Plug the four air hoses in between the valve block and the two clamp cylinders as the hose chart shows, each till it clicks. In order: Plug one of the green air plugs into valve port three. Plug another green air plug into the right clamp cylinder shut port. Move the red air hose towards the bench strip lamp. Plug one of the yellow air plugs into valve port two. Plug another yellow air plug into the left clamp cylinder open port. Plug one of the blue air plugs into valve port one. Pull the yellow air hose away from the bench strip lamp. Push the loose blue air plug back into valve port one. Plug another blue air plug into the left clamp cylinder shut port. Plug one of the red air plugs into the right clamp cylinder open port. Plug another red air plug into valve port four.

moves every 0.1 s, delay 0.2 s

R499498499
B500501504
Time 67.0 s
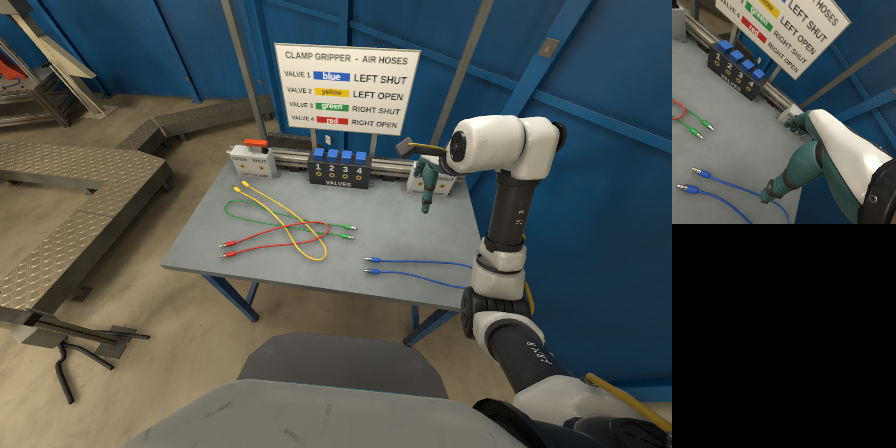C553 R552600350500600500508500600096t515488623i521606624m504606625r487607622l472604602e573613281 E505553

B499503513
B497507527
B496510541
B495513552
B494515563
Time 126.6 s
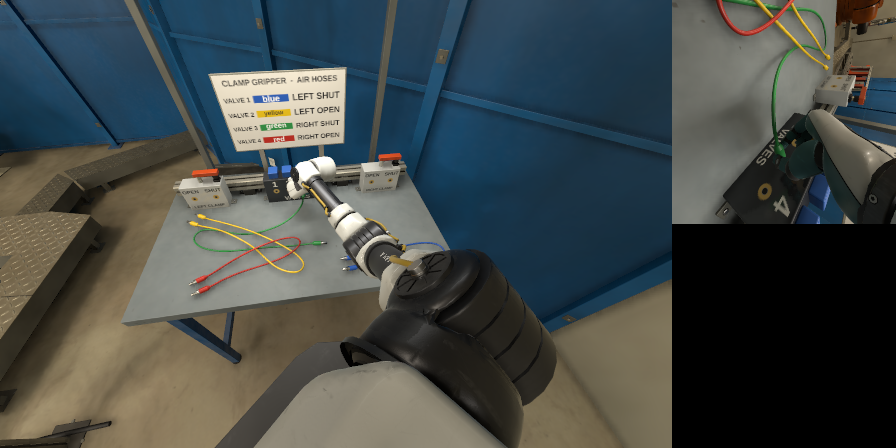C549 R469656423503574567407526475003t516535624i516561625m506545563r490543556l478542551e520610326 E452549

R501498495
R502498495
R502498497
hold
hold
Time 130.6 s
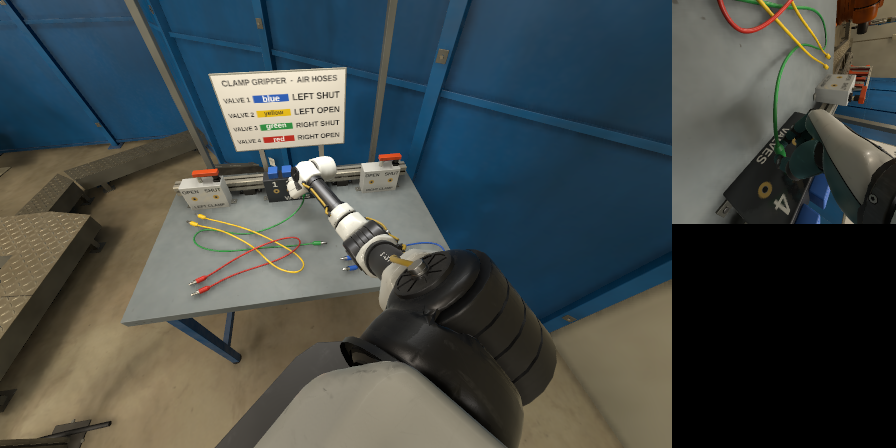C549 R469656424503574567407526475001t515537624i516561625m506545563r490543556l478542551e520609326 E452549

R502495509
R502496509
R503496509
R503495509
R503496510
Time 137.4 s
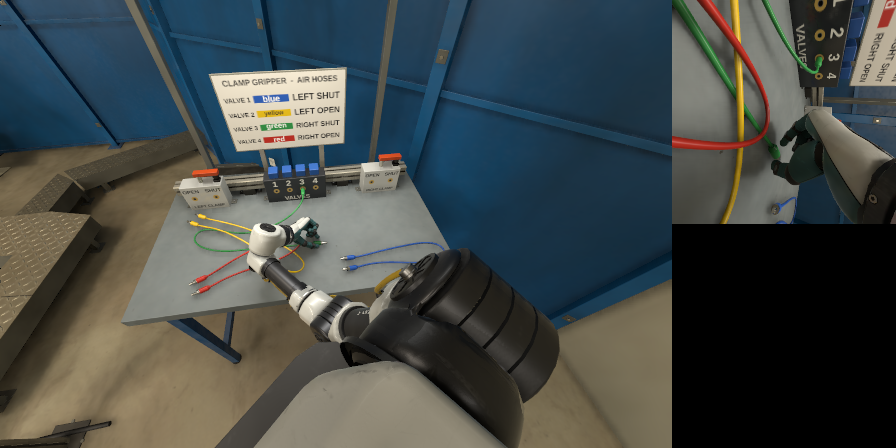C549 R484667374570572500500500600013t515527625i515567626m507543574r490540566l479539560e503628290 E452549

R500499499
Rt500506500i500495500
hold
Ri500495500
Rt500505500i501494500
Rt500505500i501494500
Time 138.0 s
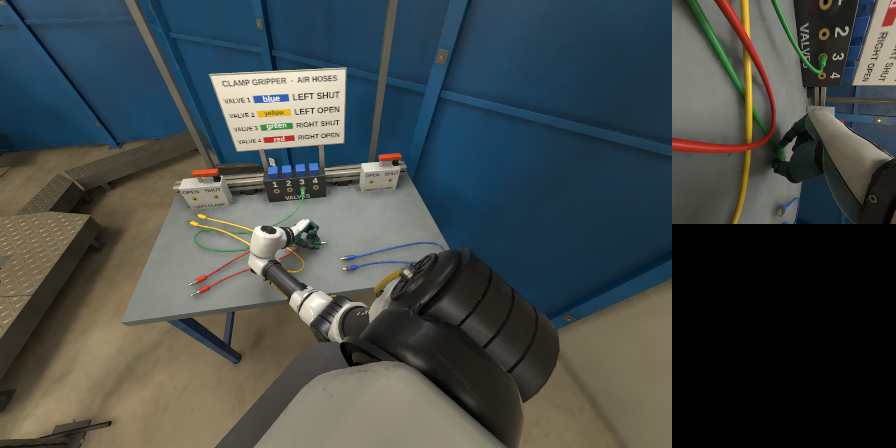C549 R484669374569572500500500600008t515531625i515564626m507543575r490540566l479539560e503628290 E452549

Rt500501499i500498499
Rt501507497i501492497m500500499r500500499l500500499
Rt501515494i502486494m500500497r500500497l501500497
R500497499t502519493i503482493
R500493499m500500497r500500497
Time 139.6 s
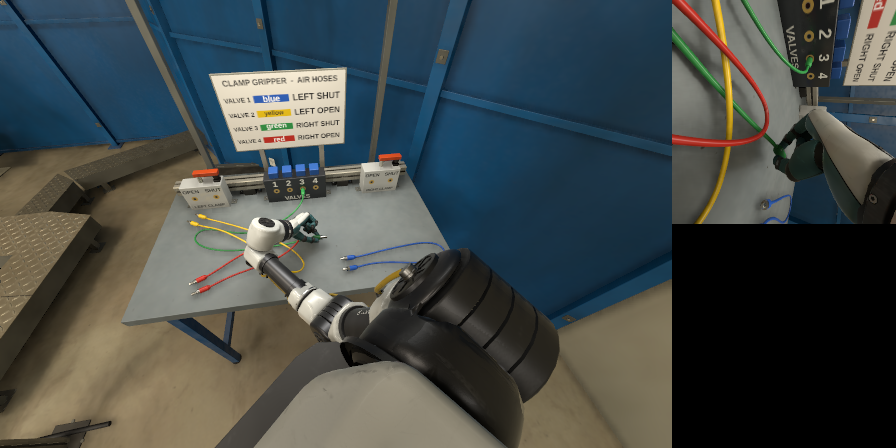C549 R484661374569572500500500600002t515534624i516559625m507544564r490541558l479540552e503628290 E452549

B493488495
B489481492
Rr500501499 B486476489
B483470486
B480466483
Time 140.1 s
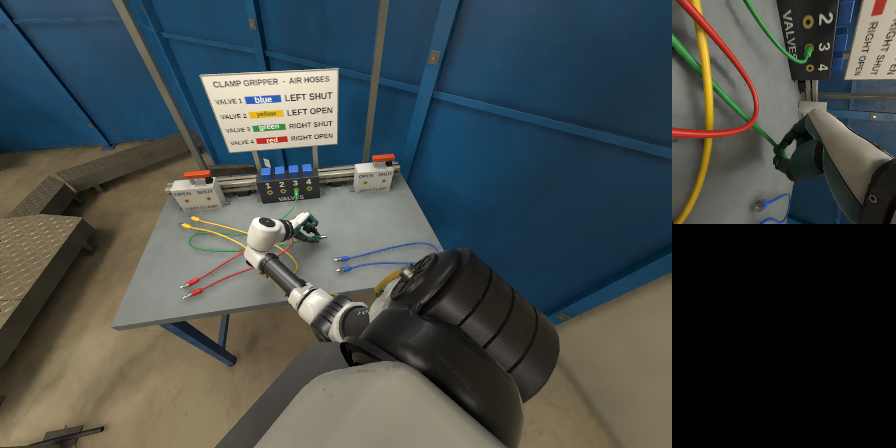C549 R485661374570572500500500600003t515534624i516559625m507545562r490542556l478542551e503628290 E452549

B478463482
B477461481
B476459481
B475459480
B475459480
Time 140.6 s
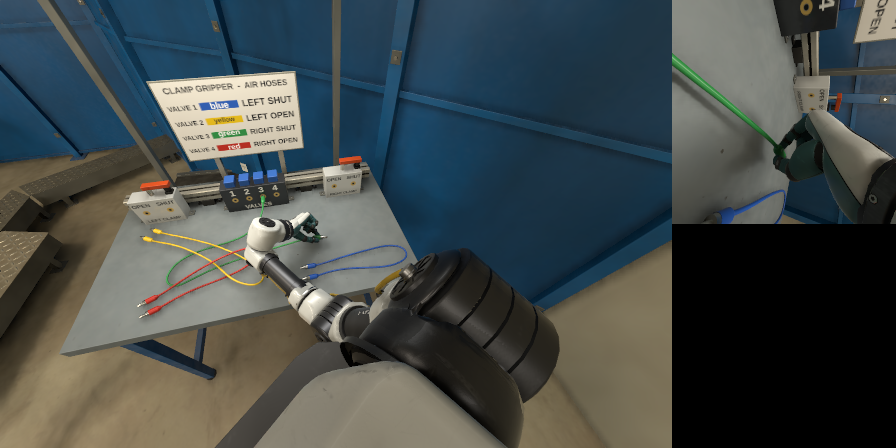C549 R484661374569572500500500600003t515534624i516559625m507545562r490542556l478542551e501628289 E452549

B477462481
B479464483
B481468485
B484473487
B487478489
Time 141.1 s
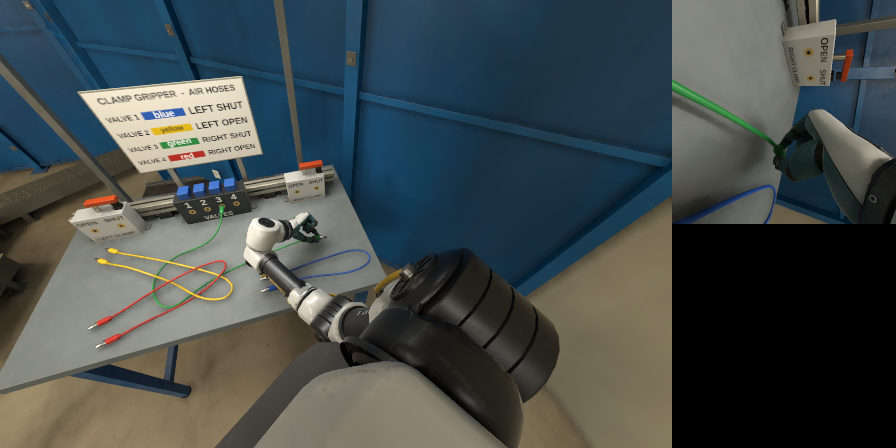C549 R484661374569572500500500600003t515534624i516559625m507545562r490542556l478542551e500628289 E452549

B491484492
B495490496
hold
hold
hold
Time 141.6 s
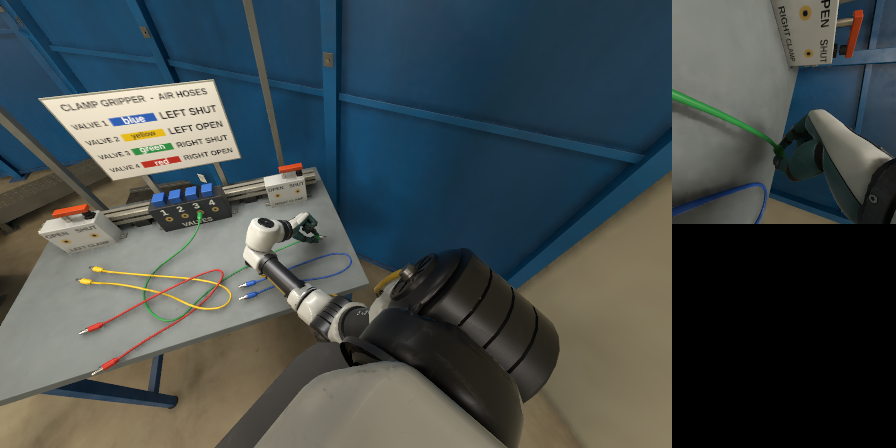C549 R483661374569572500500500600003t515534624i516559625m507545562r490542556l478542551e502628289 E452549

hold
hold
hold
hold
hold
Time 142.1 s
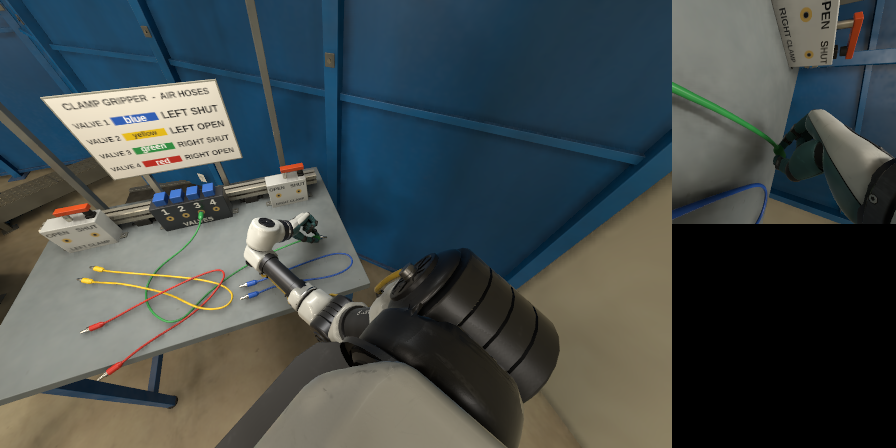C549 R484661374569572500500500600003t515534624i516559625m507545562r490542556l478542551e503628290 E452549

R499498498
hold
hold
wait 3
R506498504500493500500
R513497508500487500500
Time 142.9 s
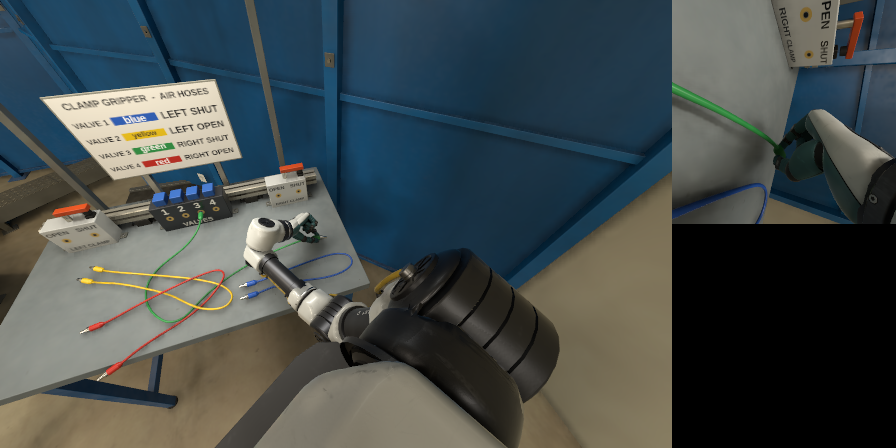C549 R484661374569572500500500600003t515534624i516559625m507545562r490542556l478542551e503628290 E452549

R519497512500481500500
R521496513500479500500
R522497514500478500500
R521497514500478500500
R520497515501478500500
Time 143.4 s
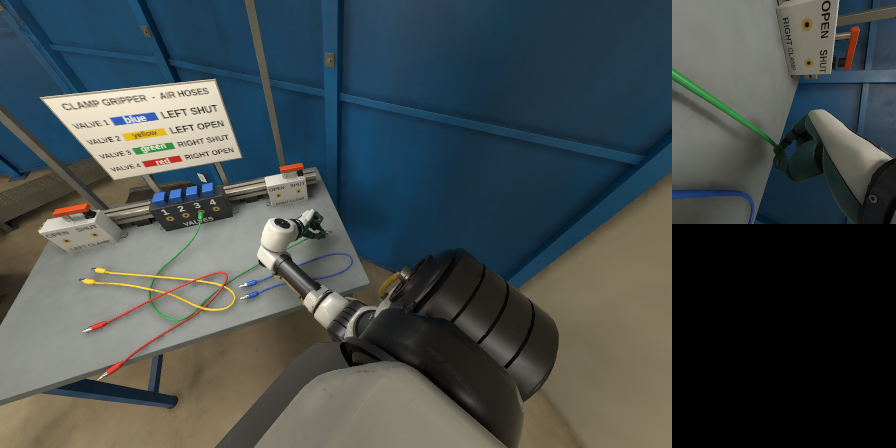C549 R490660379568572515478500598003t515534624i516559625m507545562r490542556l478542551e514631288 E452549

R519496514501478500500
R516496513501478500500
R513497513501478500500
R509497512502479500500
R505497511503480500500
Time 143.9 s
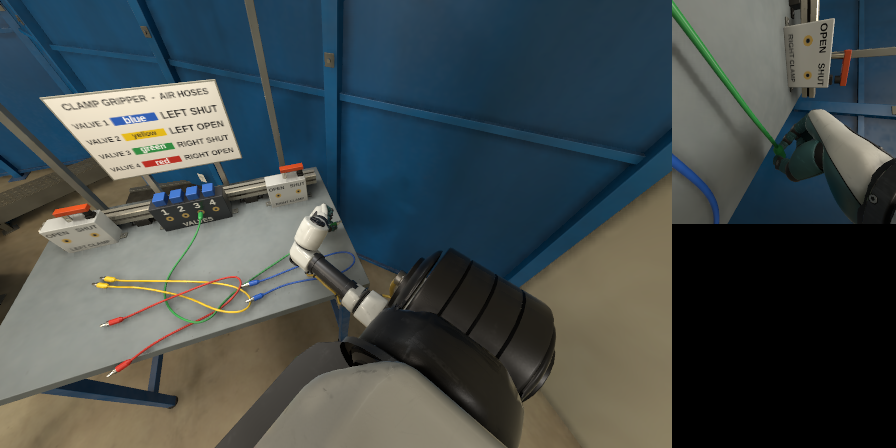C549 R499660387558571539444500583003t515534624i516559625m507545562r490542556l478542551e536632289 E452549

R499497508503483500500
R494498507503485500500
R488498506503484499500
R485497508504481498500
R482496509505478497500
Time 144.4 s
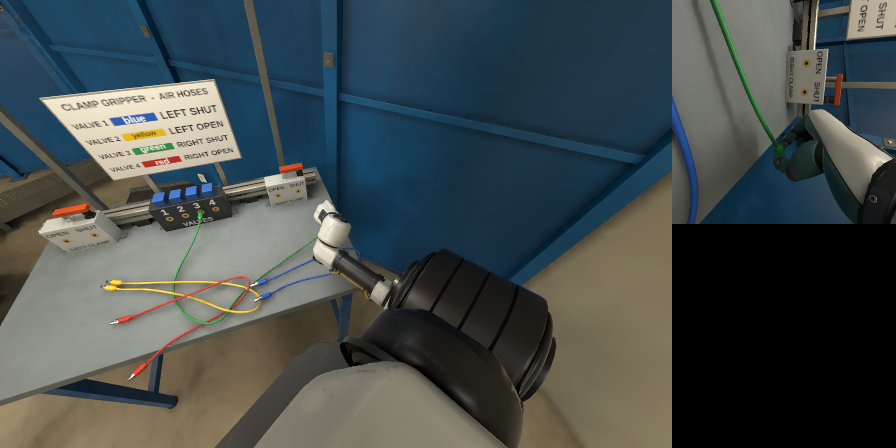C549 R499659393543569558421497561003t516535624i516560625m507545562r490542556l478542551e551628292 E452549

R482495509505477496500
R483494508504479496500
R486494507502483496500
R485494508502482496500
R481494511501480494500
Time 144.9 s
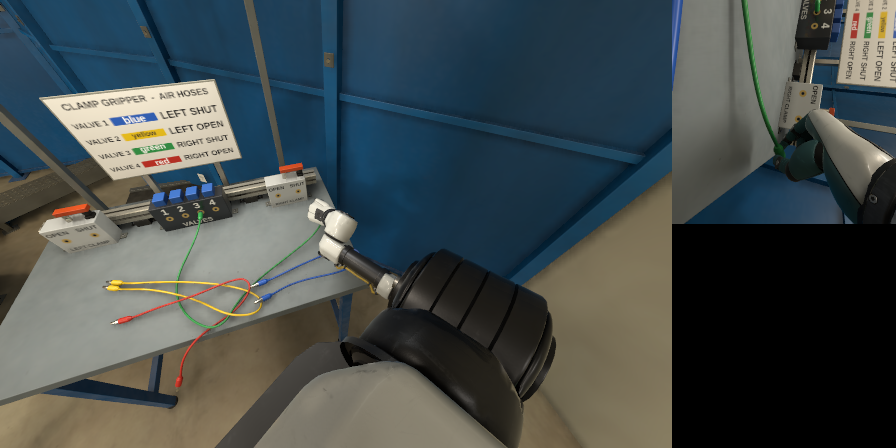C549 R491657398523563574405499531003t516535624i516560625m507545562r490542556l478542551e554625296 E452549

R475494515499476491500
R468493520496474488500
R464494524492475486500
R464496528489478485500
R470499528487485487500
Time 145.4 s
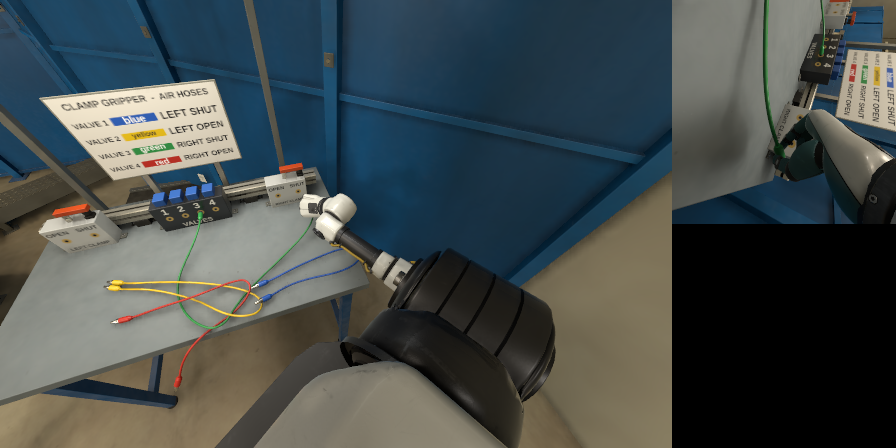C549 R480655405504561579401511496003t517535624i516560625m507545562r490542556l478542551e549622306 E452549

R479501525488491491500
R489500515492496495500t500516495i503482493r499501500
hold
hold
hold
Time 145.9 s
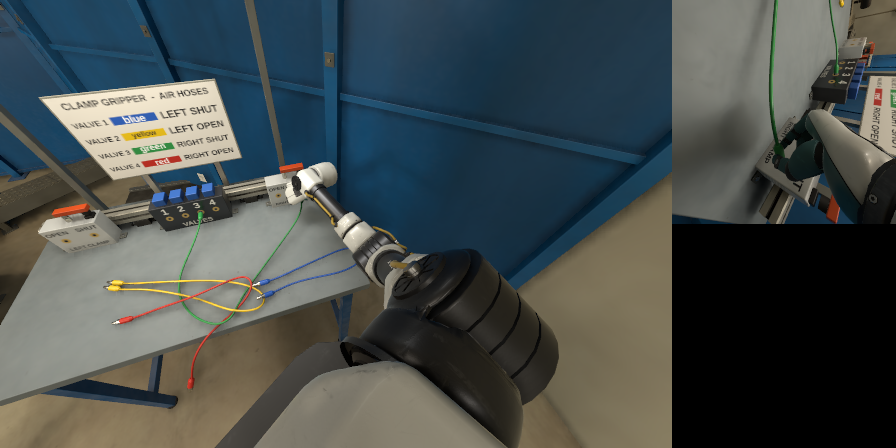C549 R468656417499574567408525470002t517535624i516560625m507545562r490542556l478542551e525613323 E452549

hold
hold
hold
Rt498516494
hold
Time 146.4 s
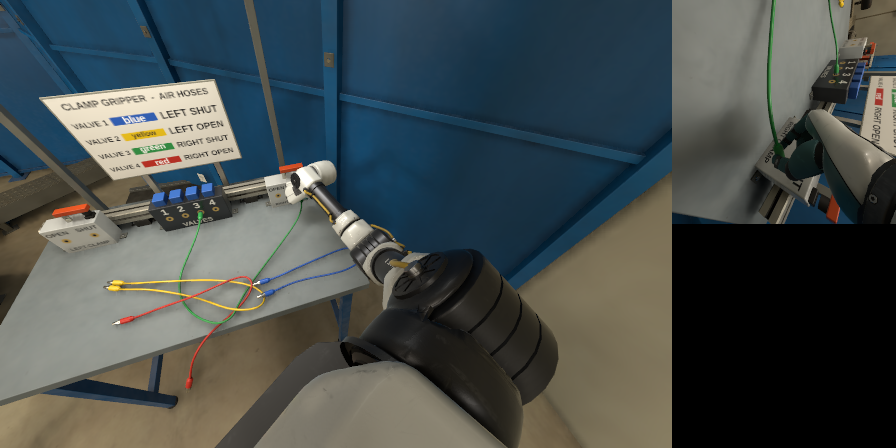C549 R468656417499575567408525470003t518535624i516560625m507545562r490543556l478542551e524613323 E452549

R499498501501497500500
R497497505502494500500
R496496507502494501500
R497497506501496501500
R498498504
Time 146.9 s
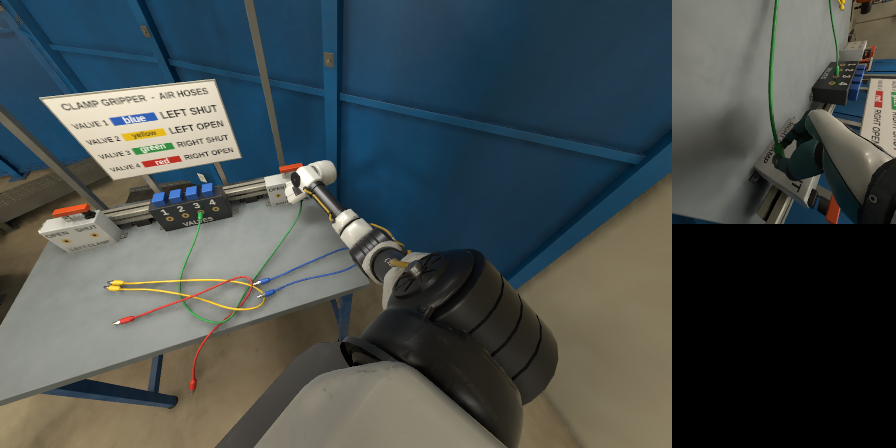C549 R467656418497574567409526467002t517535624i516560625m507545562r490543556l478542551e523612324 E452549

R498497504
hold
hold
hold
hold
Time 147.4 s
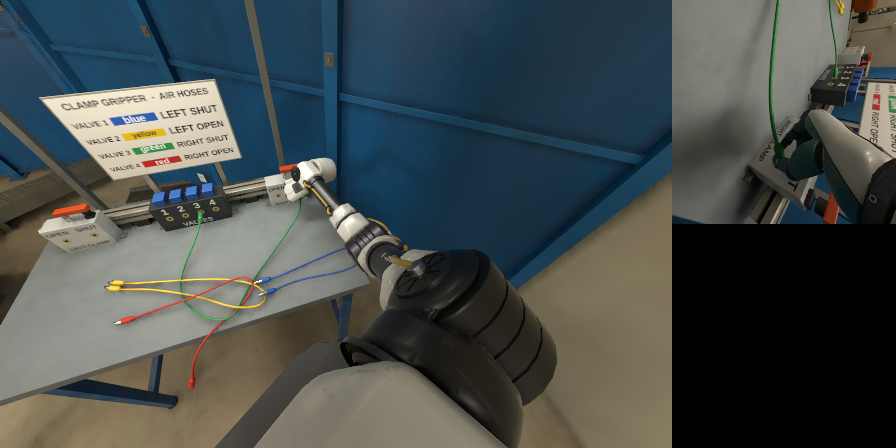C549 R466656420494573568410525464002t517535624i516560625m507545562r490543556l478542551e521610326 E452549

Rt497515495i503481493
hold
hold
hold
hold
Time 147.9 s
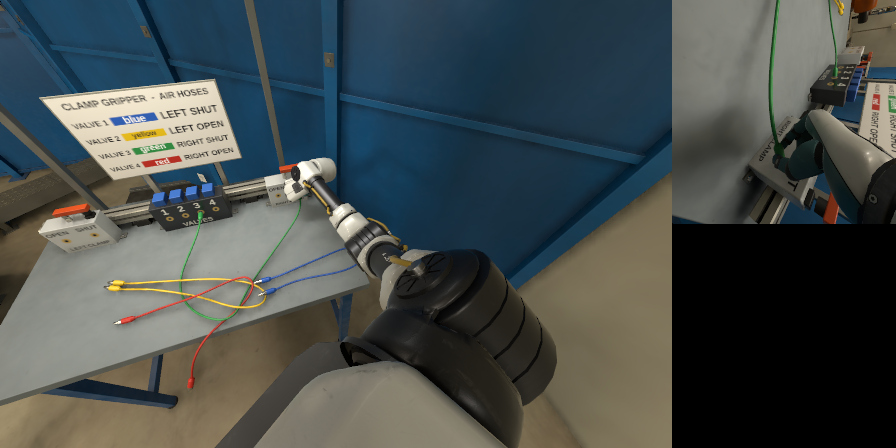C549 R466656420494573568410525464002t517535624i515560625m507545562r490543556l478542551e521610326 E452549

hold
R502497502
R503497502i504480492
R502498503
R501499502
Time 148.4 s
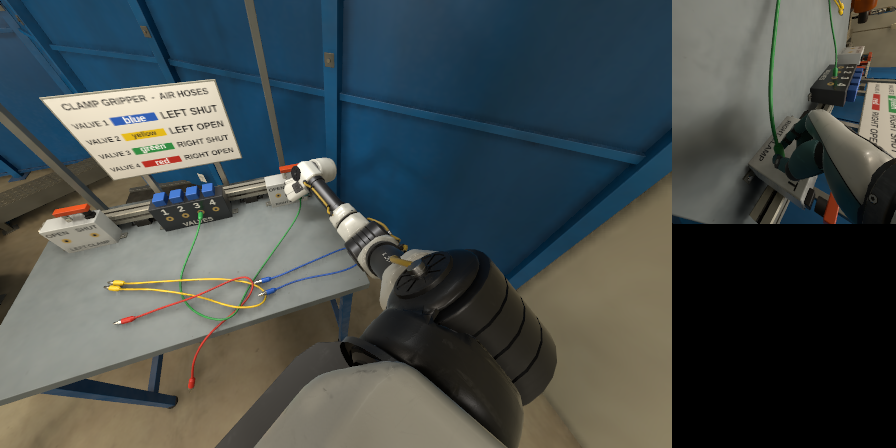C549 R466656421494574567410525464002t517535624i515560625m507545562r490543556l478542551e521610326 E452549

R500498502
R500497502
hold
hold
hold
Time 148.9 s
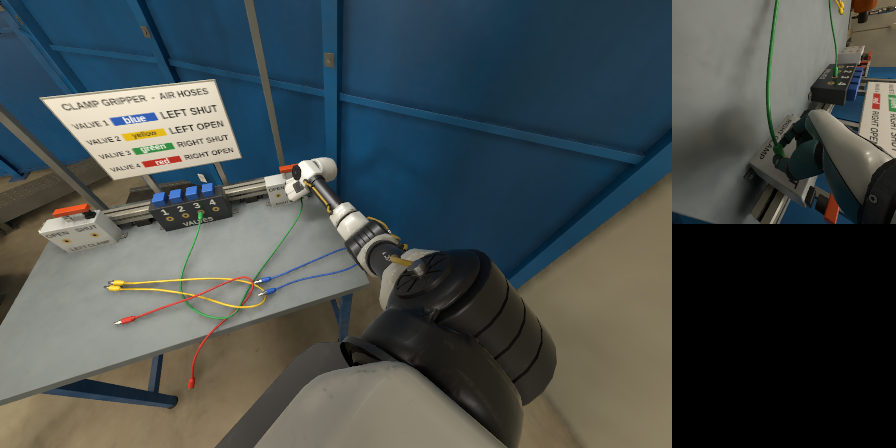C549 R466656421494574567410525464002t517535624i518560626m507545562r490543556l478542551e521609327 E452549

hold
hold
Rt500524490i503472486m500500501
R499498500t501531485i504466481
R499498502i505465481
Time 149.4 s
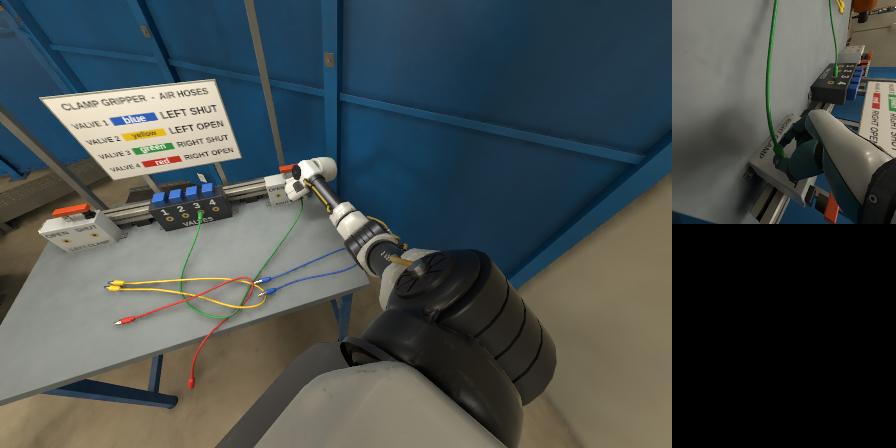C549 R466656422494573568410525464002t516535624i518560626m507545562r490543556l478542551e521609327 E452549

R500498503t502531485i506465481
R500497505
R500497508
R500496509
R500496510
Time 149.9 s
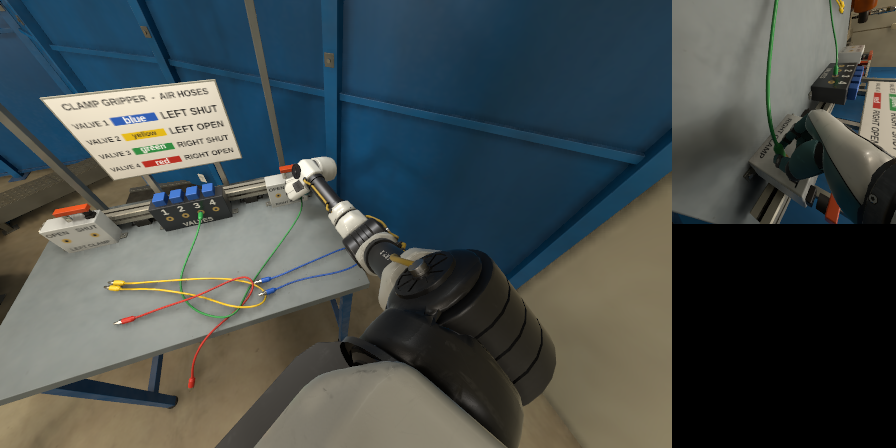C549 R466656423494574567410525464001t516536623i516560625m507545563r490543556l478542551e520609328 E452549

R500496511
R500496512
R501496510
R501496510t503531484i506465481
hold
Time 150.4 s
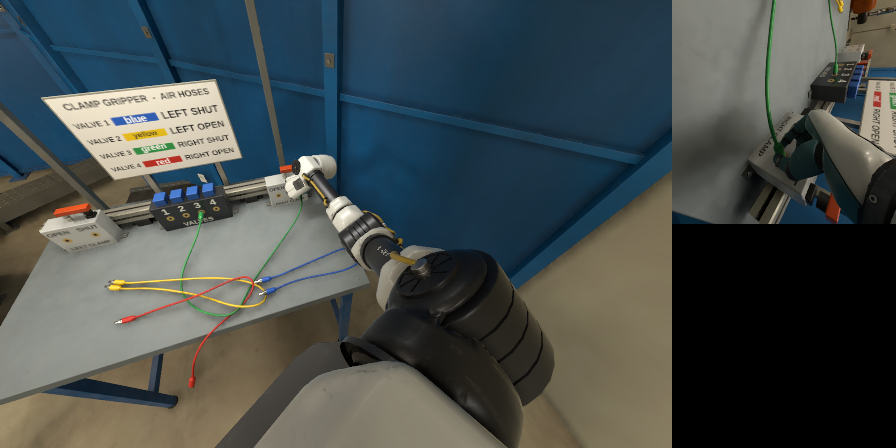C549 R466656425493574567410525463001t517537623i516561625m507545563r490543556l478542551e517606330 E452549

hold
R501497506
R501497501
R500498498
R500498495
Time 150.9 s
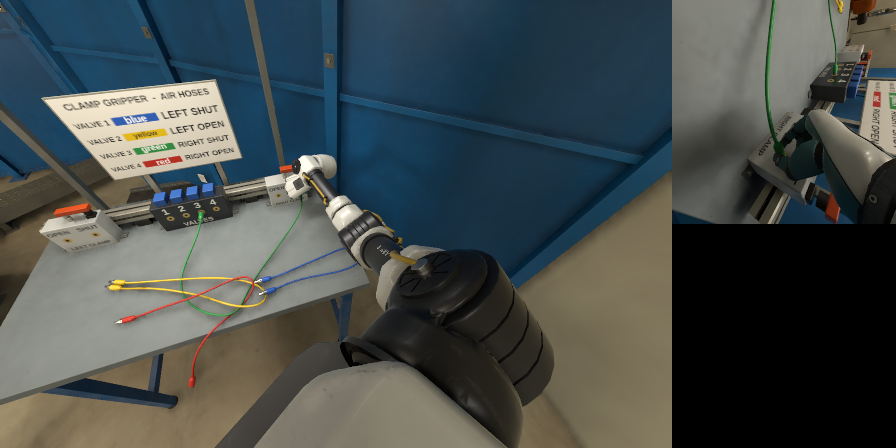C549 R466656425493574567410525463000t517538623i517561626m507545563r490543556l478542551e517606331 E452549

hold
R500498496
hold
hold
Rt503524489i504473488
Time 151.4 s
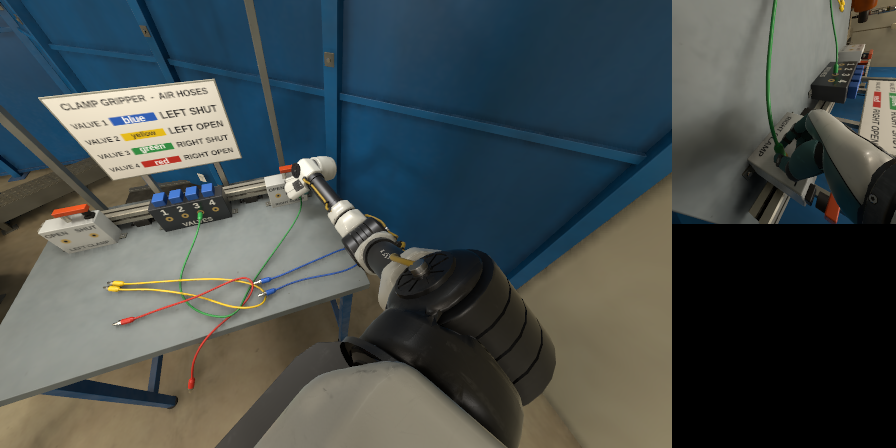C549 R466656423494573568410525464001t516537623i516561626m507545563r490543556l478542551e519608327 E452549

R500497497t501509497i501490497
Rt500499500i500501500
Rt500497500i499503500
R500498497t500496500i500505500
Rt500492500i499505499m500498503r500498503l500499501
Ri499503500m500498507r501497504l501498505
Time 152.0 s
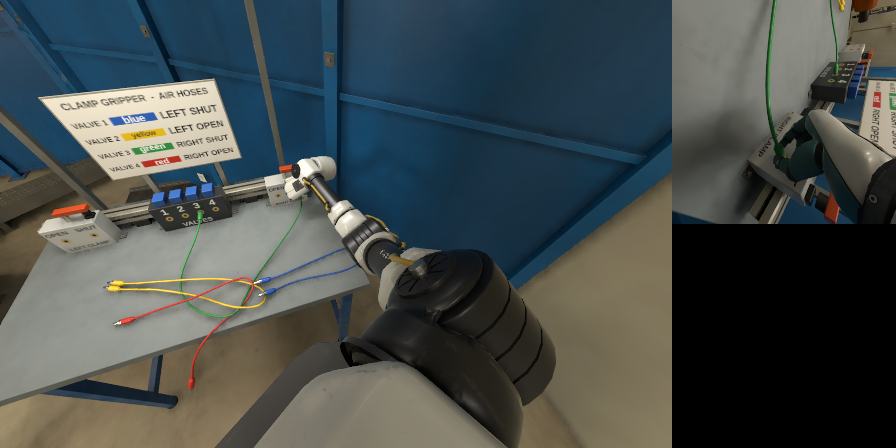C549 R466656423494573568410525464005t516535623i516563626m507545563r490543556l478542551e520608327 E452549

Rt499495501i499501500m499498508r500499505l500499504
Ri500499500m499500506r500500503l500499503
R499498498m500500502r500500502l500500502
R499496498m500500502r500500502
R499490495m500500502r500500502l501500502
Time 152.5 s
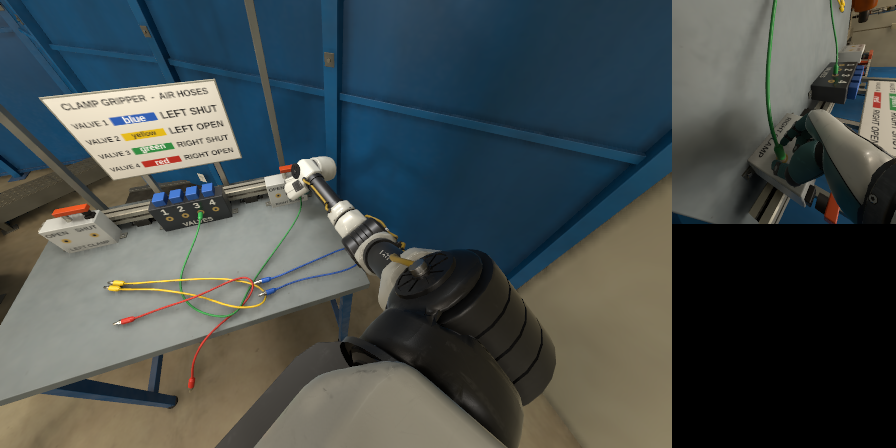C549 R466656422494573568410525464013t515527624i515568626m506542571r490541561l478540555e519608327 E452549

R500483492r500500502
R502480487r500500502l500500502
R505481483m500501501r500500502
R510482474r500500502
R514482467m500501501l501500501
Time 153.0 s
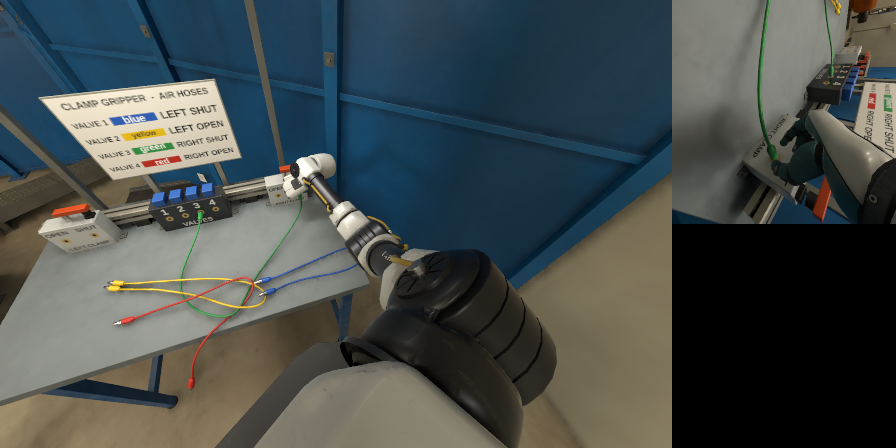C549 R465651420494573568410525464013t515527624i515567625m506543573r490541564l479540558e522610326 E452549

R514484466
R511486472
R506491483
hold
R500498499
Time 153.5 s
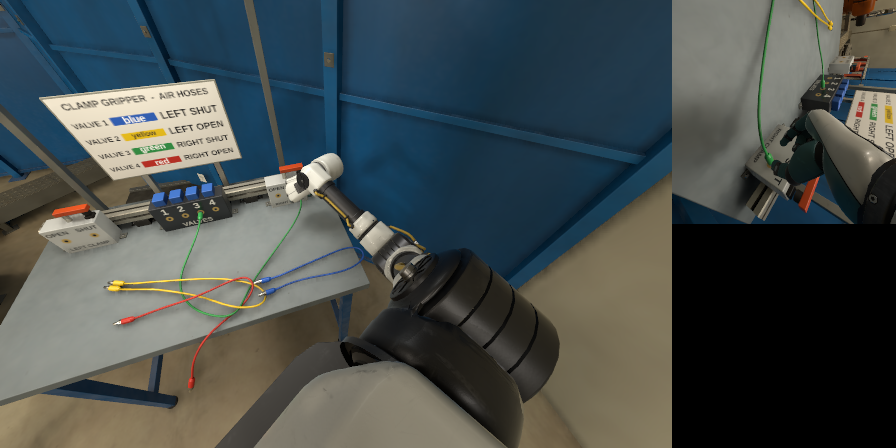C549 R471644407494573568410525464014t515527624i515567625m506544574r490541566l479540559e538614321 E452549

hold
hold
R500498498500499500500 B501502499
R500498498 B503509495
B505519489
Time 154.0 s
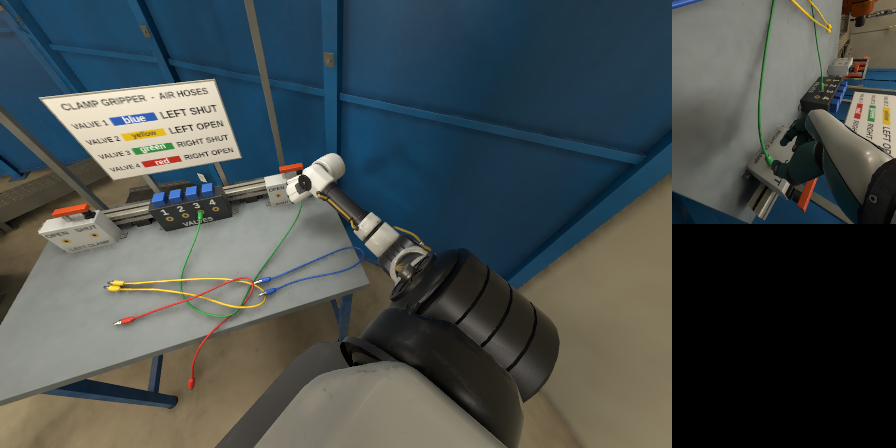C549 R472643405494573568410525464014t515527624i515567625m506544574r490541566l479540559e540614320 E452549

B509530483
B512540478
B515548473
B517556468
B520561465
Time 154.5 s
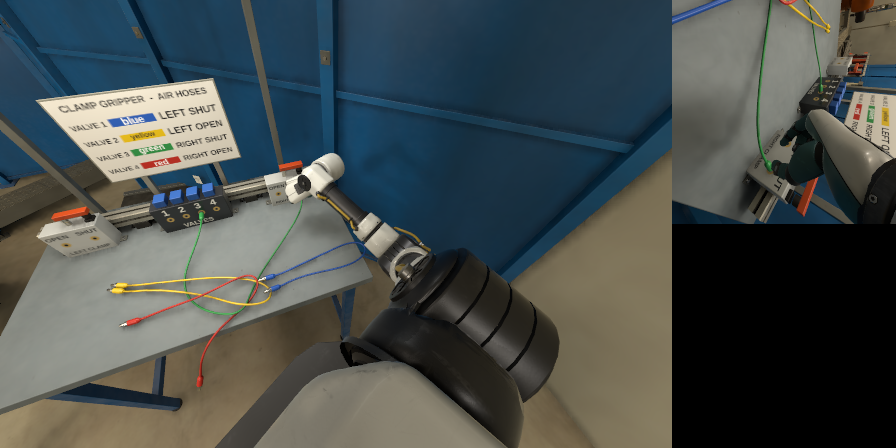C549 R470643404493573568410525463014t515527624i515567625m506544574r490541566l479540559e538615319 E452549

B521566463
B522567462
B522569461
B522568461
B521564463
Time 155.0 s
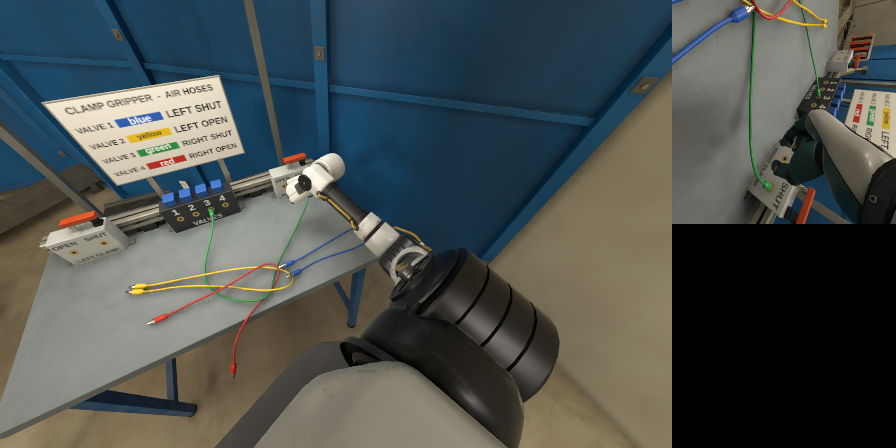C549 R471643405493573568410525463014t515527624i515567625m506544574r490541566l479540559e538614318 E452549

B519559466
B517553470
B515547473
B512538478
B508529484
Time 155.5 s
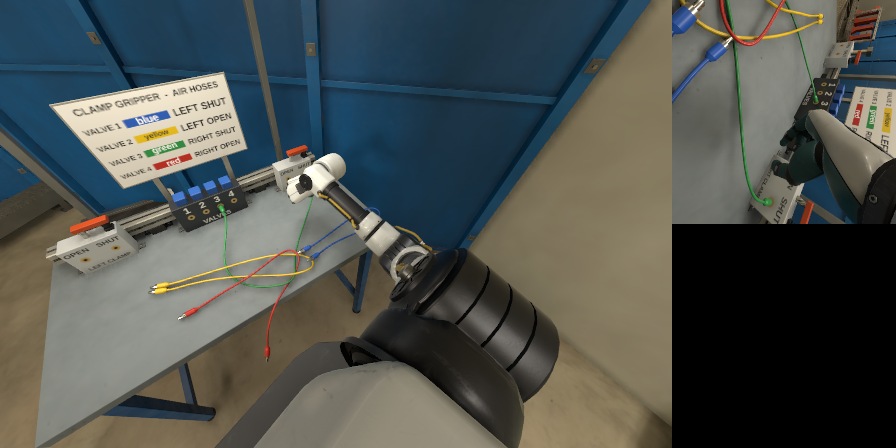C549 R472643406493573568410525464014t515527624i515567625m506544574r490541566l479540559e541614321 E452549

B505518490
hold
hold
hold
R500498498499504506500t500503499i500497499 B500500500
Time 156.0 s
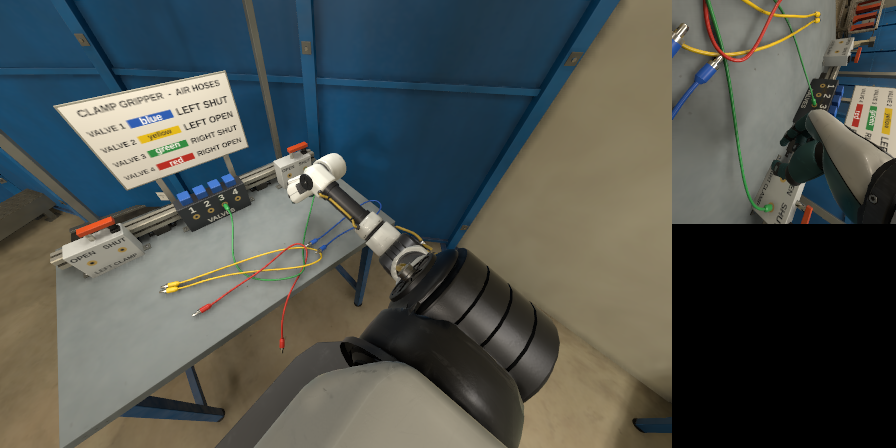C549 R473643406493573568410526464014t515527624i515567625m506544574r490541566l479540559e542614322 E452549

R497497494498508511500t501509498i501492498m500500498r500500498l500500499
R496498489498511517500t500504499i500497499m499500500r500499500l500499500
R496499487498512521500t501508498i501493498m500500498r500500498l500500498
R496502484497513525500t500496501i499505501m500500501r500500501l500500501
R496502483497512526500t500502500i500498500m501500500r500501500l501500500
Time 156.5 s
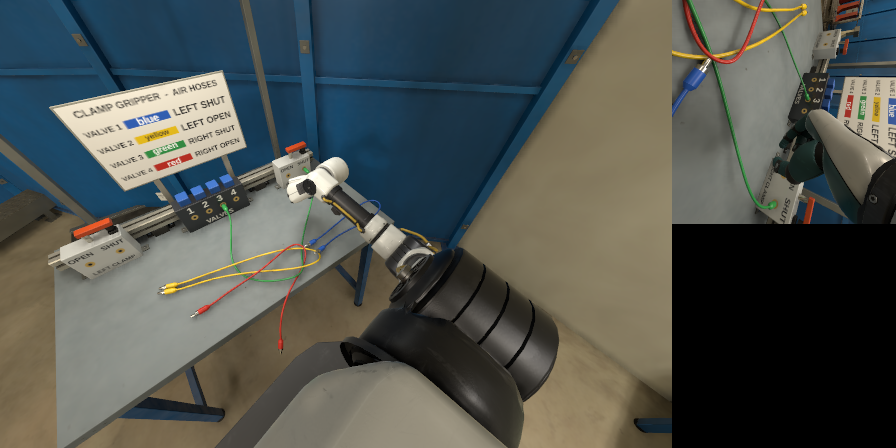C549 R471643404490574567405513471005t515532623i516562624m506544573r490541565l479539559e546614319 E452549

R495502482498509523500t501507498i501493498m500500497r500500498l500500498
R494502482499507520500t499496501i499502501m500500501r500500501l500500501
R493503481498508519500l500500501
R492503479496509520500t499492502m500500502
R491504476490510522500m500500501
